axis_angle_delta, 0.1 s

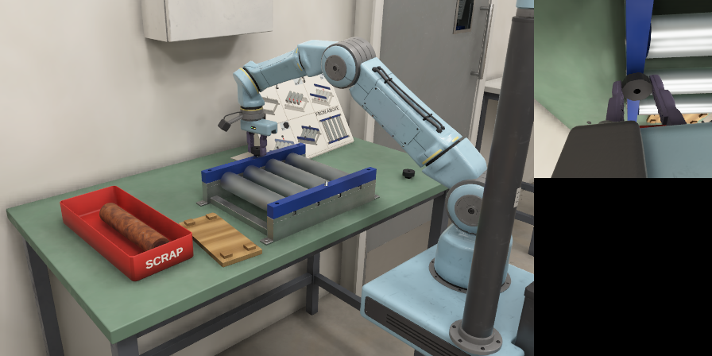R 692 97 111, -1 -1 -100, -98 -17 1, 34. Base. Camera -399 951 589, 71 -59 -38, -64 -77 -1

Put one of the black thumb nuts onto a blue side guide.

position: -0.2 -1.0 0.1; rotation: -0.02 -0.03 -1.00 28.5; gripper: 0.0
base: 0.0 0.0 0.0
